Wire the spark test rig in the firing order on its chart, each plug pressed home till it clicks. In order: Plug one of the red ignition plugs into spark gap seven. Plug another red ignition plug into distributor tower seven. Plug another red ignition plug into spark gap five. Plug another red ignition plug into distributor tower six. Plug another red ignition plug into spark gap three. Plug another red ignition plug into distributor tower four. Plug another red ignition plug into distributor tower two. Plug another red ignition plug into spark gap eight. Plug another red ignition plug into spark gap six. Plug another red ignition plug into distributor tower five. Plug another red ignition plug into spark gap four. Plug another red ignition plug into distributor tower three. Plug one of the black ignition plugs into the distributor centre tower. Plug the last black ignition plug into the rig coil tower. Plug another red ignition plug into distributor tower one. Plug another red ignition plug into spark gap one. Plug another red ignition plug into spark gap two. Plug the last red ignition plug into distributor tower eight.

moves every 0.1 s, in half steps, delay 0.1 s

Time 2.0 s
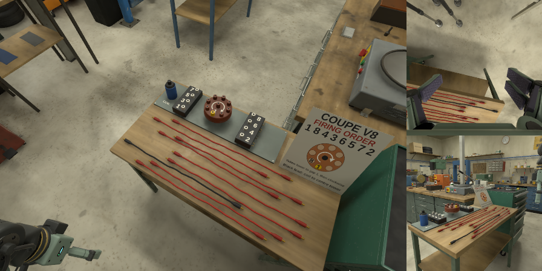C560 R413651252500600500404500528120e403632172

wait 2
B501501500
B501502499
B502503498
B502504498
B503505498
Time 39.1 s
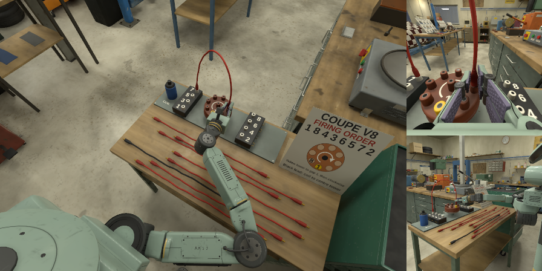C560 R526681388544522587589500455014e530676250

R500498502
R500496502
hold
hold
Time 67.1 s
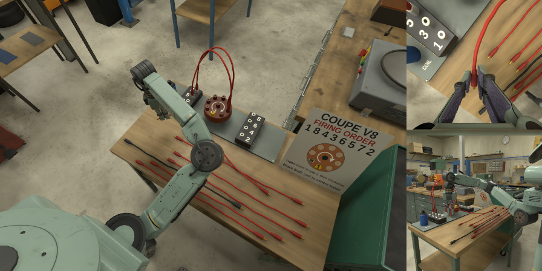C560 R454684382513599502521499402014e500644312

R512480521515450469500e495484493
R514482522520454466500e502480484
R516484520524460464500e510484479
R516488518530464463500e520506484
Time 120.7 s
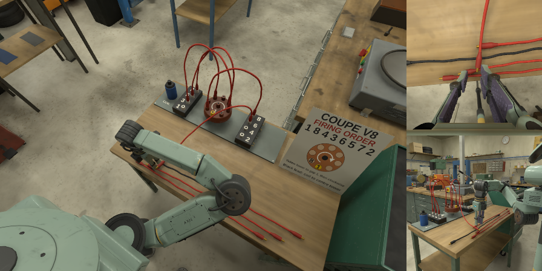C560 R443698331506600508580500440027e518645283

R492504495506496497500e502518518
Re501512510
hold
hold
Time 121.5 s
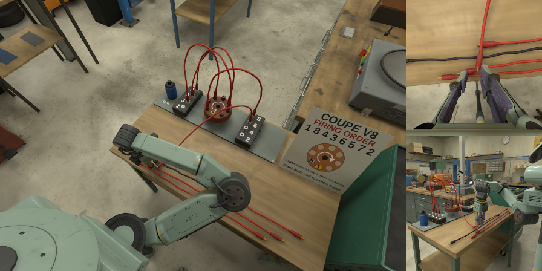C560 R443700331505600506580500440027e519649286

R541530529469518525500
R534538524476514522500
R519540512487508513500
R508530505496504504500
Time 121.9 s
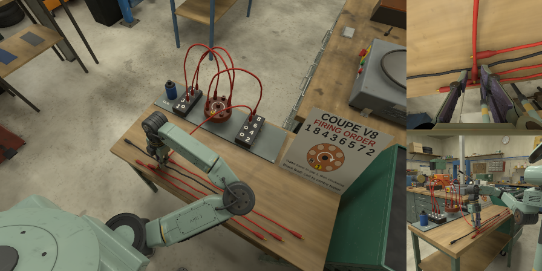C560 R450707336488599488573500431027e524661284

R502514502500502500473
hold
R500502500
hold
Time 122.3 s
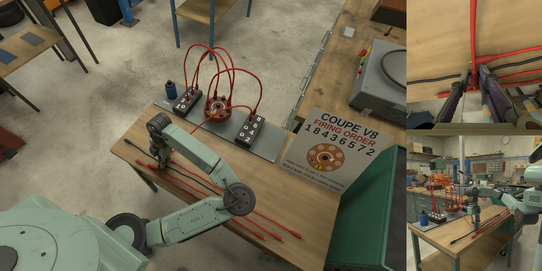C560 R451710336487598487572500430018e524663283

hold
hold
hold
hold
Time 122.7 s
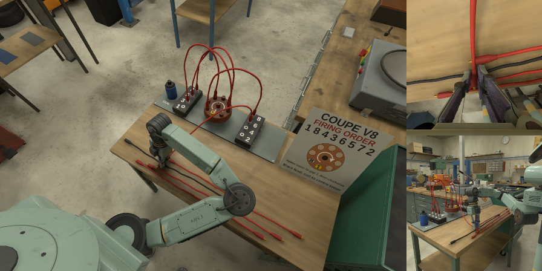C560 R451710336487598487572500430014e525663283

R500478500e498496504
R500454500
R509426507507498493500
R520410516516496484500
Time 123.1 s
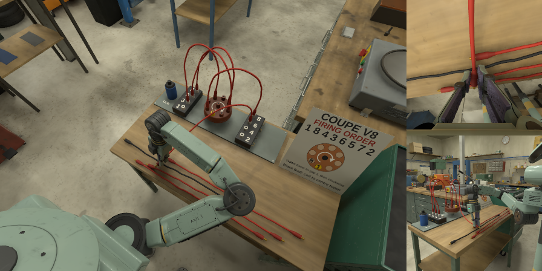C560 R451703336488598488572500430014e524662284

R537412526529494473500
R550432536540490466500
R558446540546490461500e496462463
R560454543548490461500
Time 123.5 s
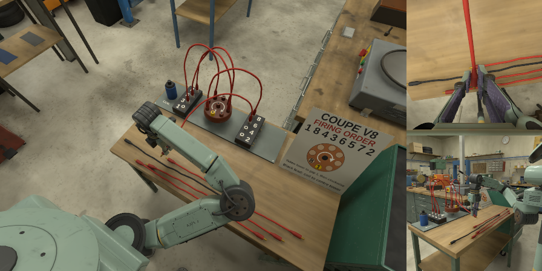C560 R460686342509599510576500435014e521649280

R562460543550490463500
R564462545550490463500
R571464550550488463500
R576466556550488465500
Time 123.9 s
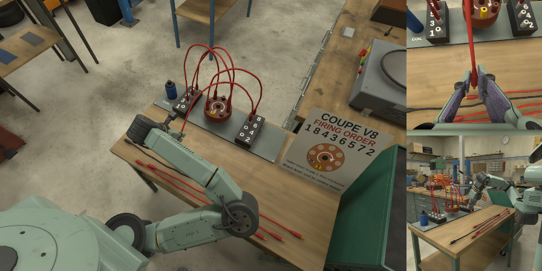C560 R474678351533583545580500441014e522646270

R584466561552486469500
R591468566551486471500
R591474570545488475500
R584482575539488478500
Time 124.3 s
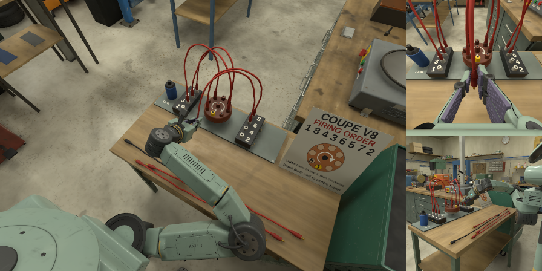C560 R492671364544553573586500449014e526654257

R572490578530490483500
R565498583525492489500
R555504584519496492500
R549510584515498494500
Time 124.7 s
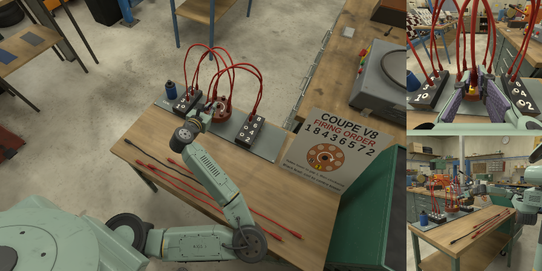C560 R508668381544532584589500454014e529667255

R540512579510498497500e501528542
R534514576506498499500e499518542
R532516572504498498500e497516542
R528518561504498498500
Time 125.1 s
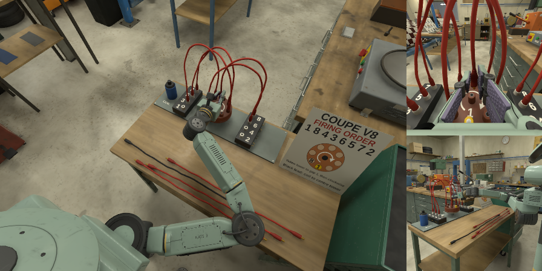C560 R517670397544525586589500455014e530672264

R521520549504500498500
R514524536
R508520519502500500500
hold
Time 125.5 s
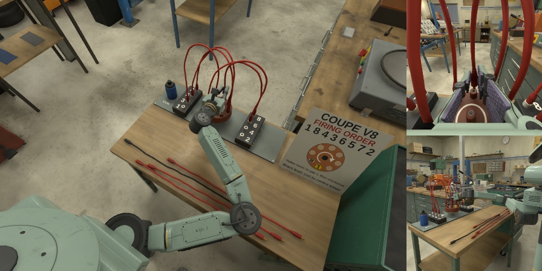C560 R521674406544523587589500455014e529677271

R500504500
hold
hold
hold
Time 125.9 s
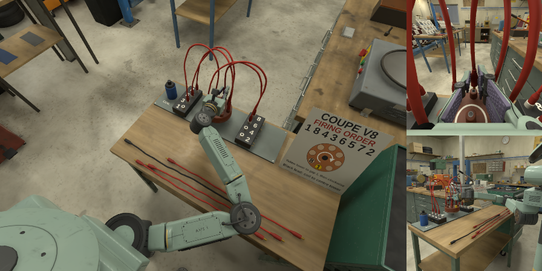C560 R522675407544523587589500455014e529678271

R498506500
R496512500502500498500
R498514500
R500512500
R500514500
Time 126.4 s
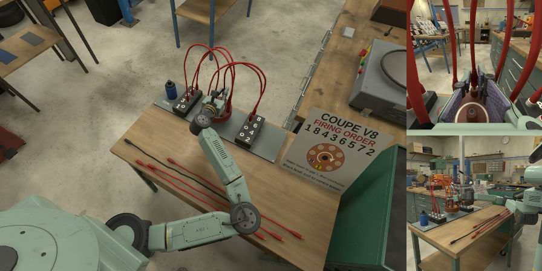C560 R521677407544521587589500455014e530680271

R500516500
R500522500
R500526500e502508498
R500526500e502502498
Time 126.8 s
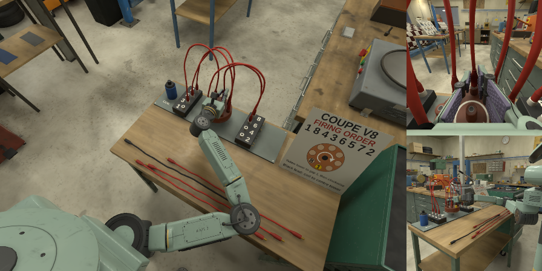C560 R521679407544520588589500455014e530682271

R500526502e500502498
R500520502
R500506502
R500502502
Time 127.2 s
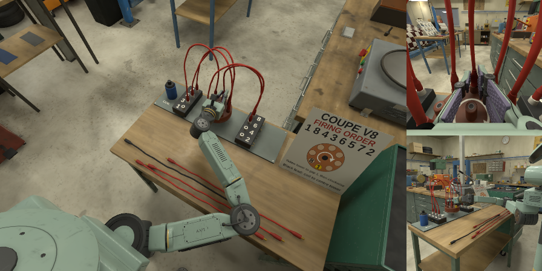C560 R521681407544519588589500455014e530683271

R500498502
R500496500
hold
hold
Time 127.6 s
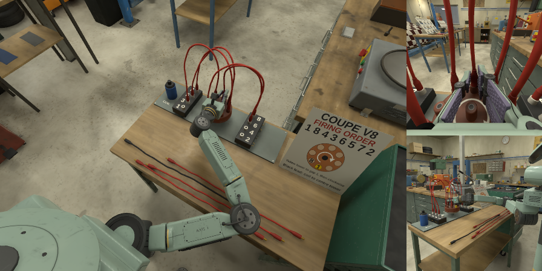C560 R521681407544522587589500455014e530682271

R500496500502500500510
R500496500502500500507
hold
hold
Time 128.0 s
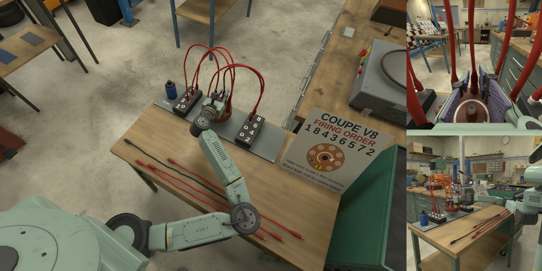C560 R521680407544521587589500455021e530682271

R495500489
R487496472
R477490449496500502500
R467488430492500503500e505470456
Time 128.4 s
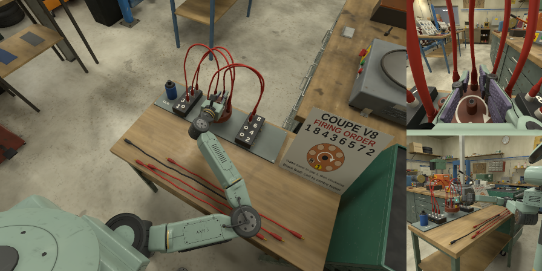C560 R519679403544521587589500455021e530682269

R457486411485500506500e504454444
R451484396479502510500e503446438
R458486387475500511506e498448427
R471488376468496513500
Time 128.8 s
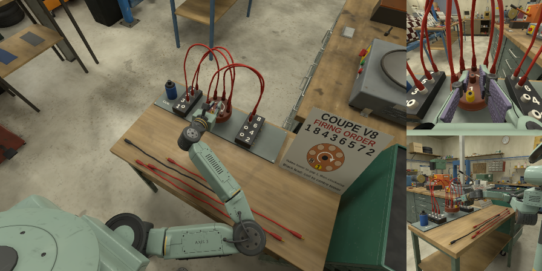C560 R510676383543533584589500455021e530674258

R496492373462490516500
R519496375458484518500
R539498378456478517500
R551500381454474515500e477512411
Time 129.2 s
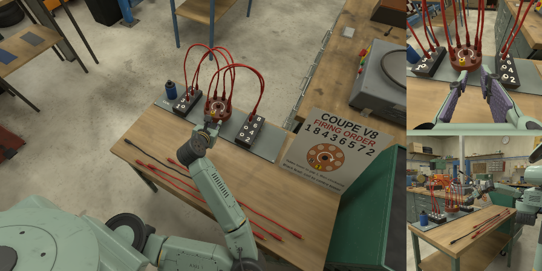C560 R510675357531559575593499462027e527667236

R558500388452472513500e482510440
R562502390452470513500e486502462
R566502390453470509500
R570506391453468505500
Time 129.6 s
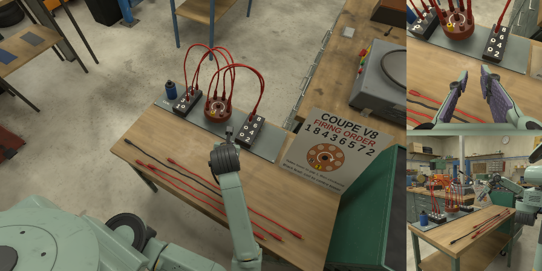C560 R521675332510583555598500482027e523669221

R571508397455464503500e484462480
R575512399456462499500e471430473
R579514398458458496500e463416472
R583516398462456494500e472438483
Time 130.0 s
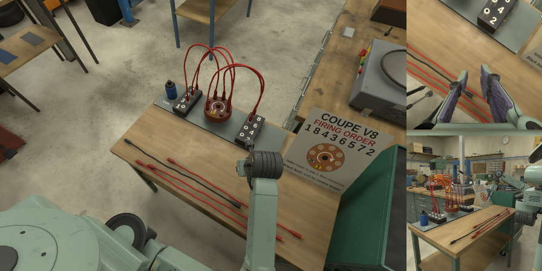C560 R536677309498596528600499509027e518662216

R585518405467454490500e479456492
R588522407469450489500e485468494
R588522413473446487500e489482493
R592526413477444486500e485480488
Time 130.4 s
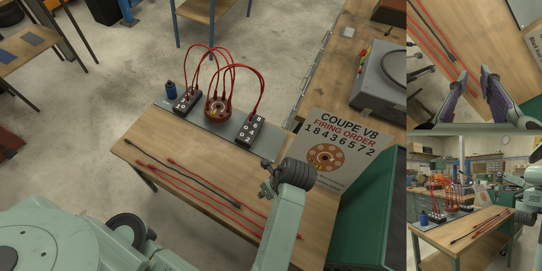C560 R554681289498600504590500543027e513652213

R594530416482442484500e486492482
R594532416484442482500
R587544423486446482500
R576554432488452483500
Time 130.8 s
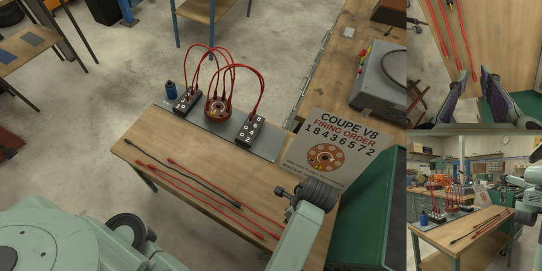C560 R572688270509599493565500576027e511651209

R556556450491464487500
R527552475495482491500
R506538497
R502524500
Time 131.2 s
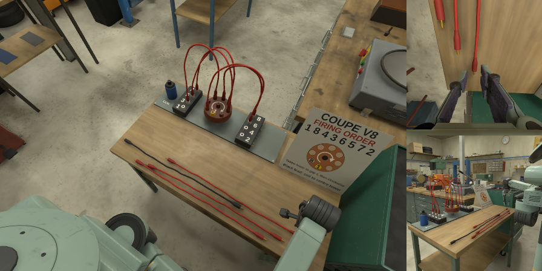C560 R581699262518598490547500588027e510658204

R500510500
R500504500
hold
hold
R500518502500504500500
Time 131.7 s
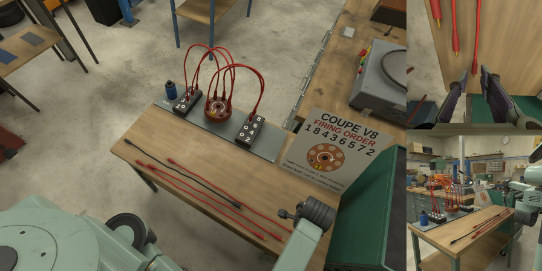C560 R581701262518598490547500588027e510659203

R500538502500508500500
R500548502500510500500
R500542502500510500500
R500530500
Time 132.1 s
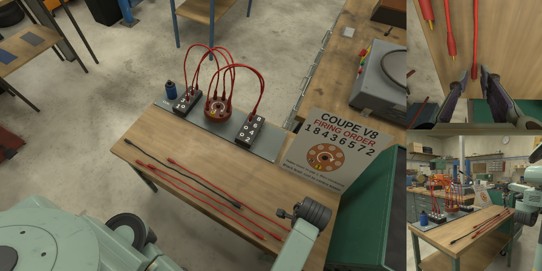C560 R581707262518598489551500586027e510662203

R500516500502502500473
hold
hold
hold
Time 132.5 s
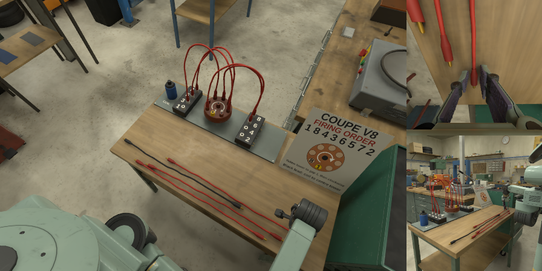C560 R581711262518598489554499584021e511664202

hold
hold
hold
hold
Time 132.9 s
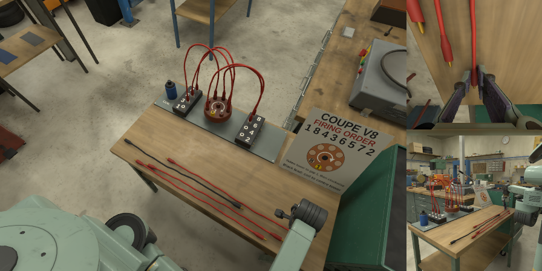C560 R581711262518598489554499584014e510664202

R500480500
R498456502500502502500
R491428511503510506500
R481414524509522513500
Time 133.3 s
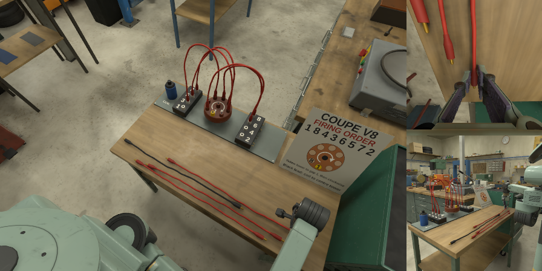C560 R581707262517598489554500584014e510662203

R470426537516534522500
R461446548521542526500
R456460554527548527500e502478516
R456466552529548525500e492478501
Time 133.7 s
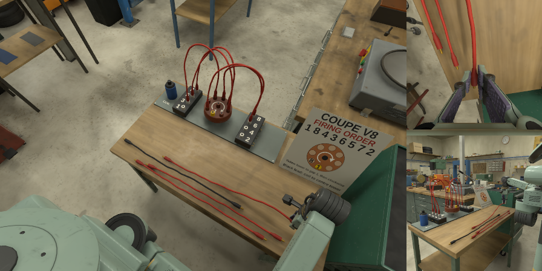C560 R575692270502600498572500569014e513656209

R456470550532548522500
R454476553536550520500
R452478557538550518500
R451480561541546514500
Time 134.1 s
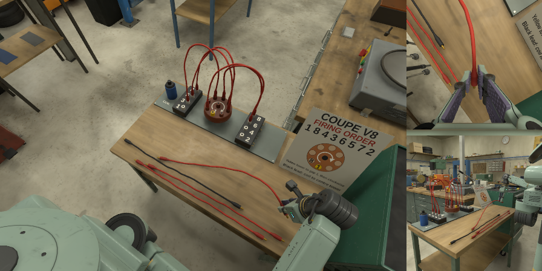C560 R566685281491597523592500539014e511654207

R450480569543546511500
R451482577546544507500
R452484591548542503500
R453488602548540501500
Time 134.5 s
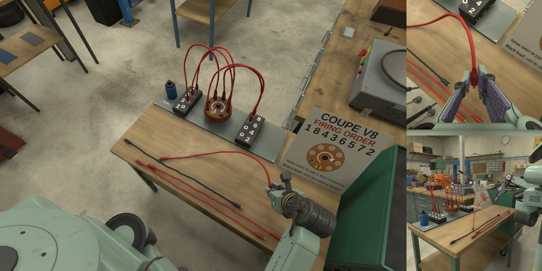C560 R556681296497585553600500507014e505660197

R454490614551534497500e484524476
R459494616549526495500
R465498621545522493500
R471500616541516492500e523498527
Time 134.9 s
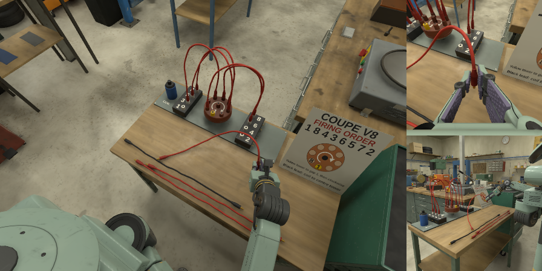C560 R548679320515562577598500481014e503665193

R476502608537512492500e530492537
R482504597531508491500e532488542
R486508595527506491500e546516557
R492510596525504493500e561574567
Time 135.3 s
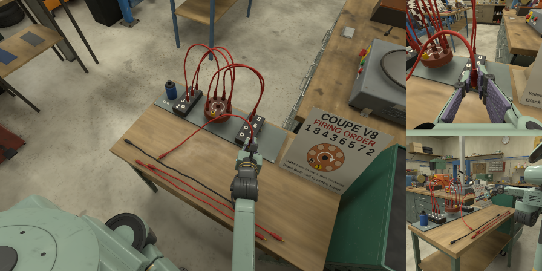C560 R544679343526540588596500471014e509662201

R502514593523502494500e562602577
R511518586517498494500
R513522566511498495500
R511528545508498497500
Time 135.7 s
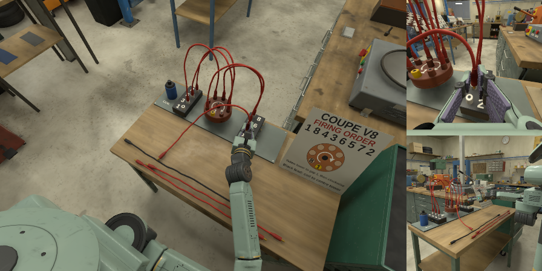C560 R545682363528526592596501471014e521677216

R507526527
R503514510
hold
hold
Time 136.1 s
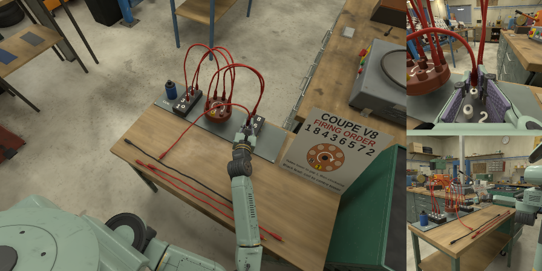C560 R547687369528522594596500471014e524686222

hold
hold
hold
hold
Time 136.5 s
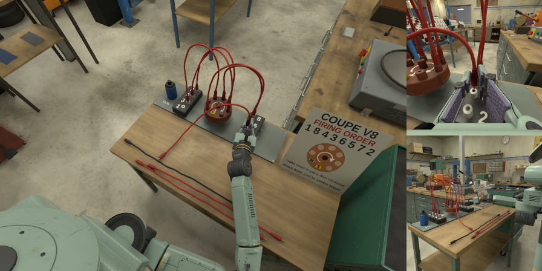C560 R547687369528522593596500471014e524686222

R498506500502500500500
R496510500
R498512500502500498500
R500514500
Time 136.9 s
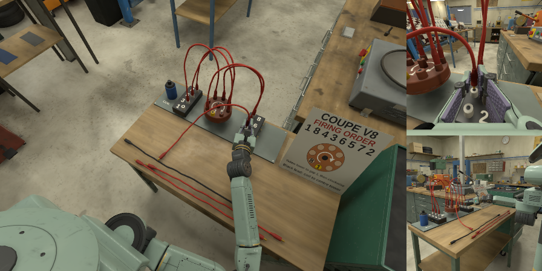C560 R546688369528521594596500471014e524688222

R500516500
R500516500
R500520500e500504502
R500524500e498506496
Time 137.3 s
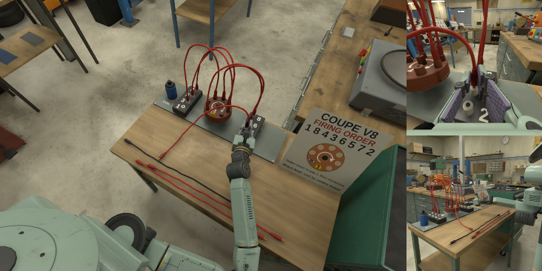C560 R546690369528520594596499471014e524692222

R500524502
R500526502
R500520502496500504500
R500504502
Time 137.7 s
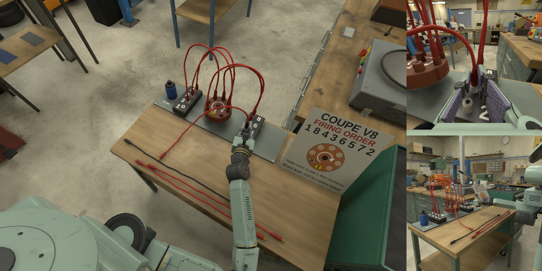C560 R546693369528519594596499471014e523695222

R500500502
R500496502
hold
hold
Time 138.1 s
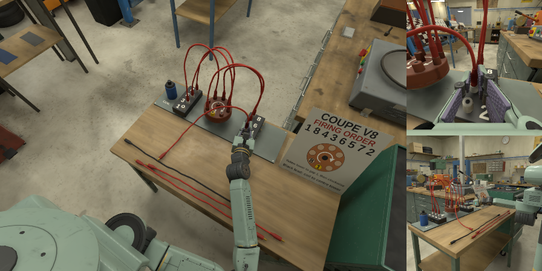C560 R546692369528520594596500471014e524693222

R498496500
hold
R498496500500500500510
R498496500500500500507
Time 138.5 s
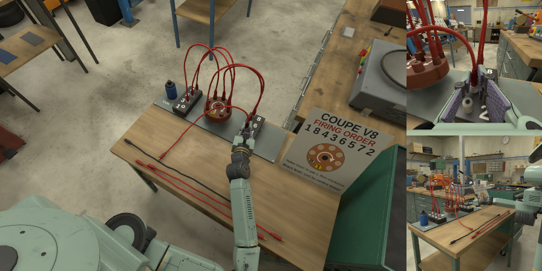C560 R546692369528521594596500471014e524692222

hold
R502502500
R500500498
R496496481
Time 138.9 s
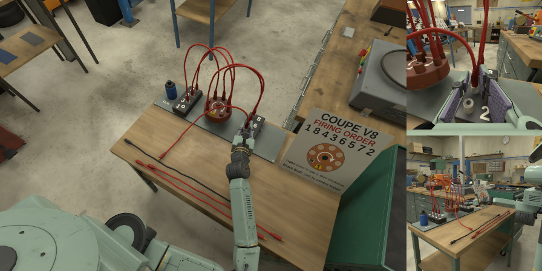C560 R546692369528521594596500471021e524692222

R490492461
R484486440492502503500e478442441
R476480423479506506500
R457476415465510510500
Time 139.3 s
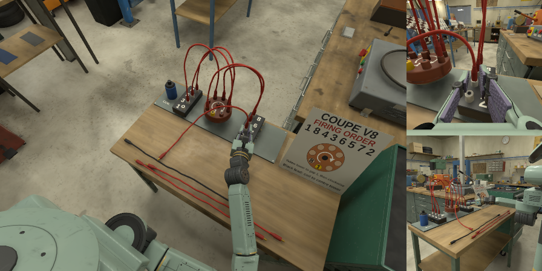C560 R544690362529523593596500471021e521688215

R436478421454512515506
R407482446452514517500
R386488474454516519500e491396545
R376492491456516519500e525450583
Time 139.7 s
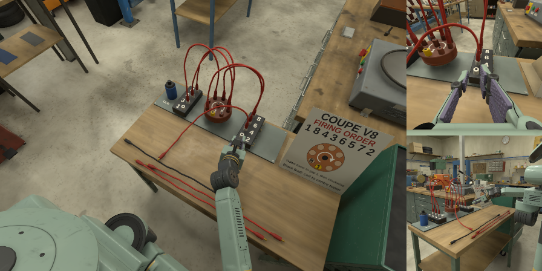C560 R530685346533551580593500462027e512657207

R373494498456516519500e548478616
R379496501458514520500e551490642
R375498503455514523500e541486659
R377504501453514527500e524484668
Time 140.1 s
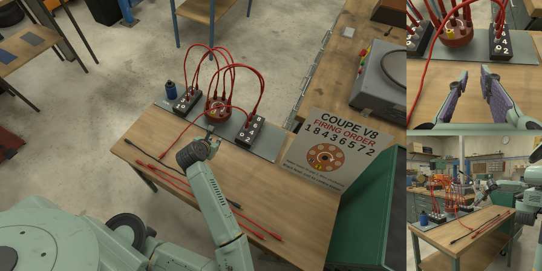C560 R505684345531577556588500452027e520649228

R377508501451514527500e508484666
R379512501451512529500e490476650
R381516503450510531500
R387520502452510533500
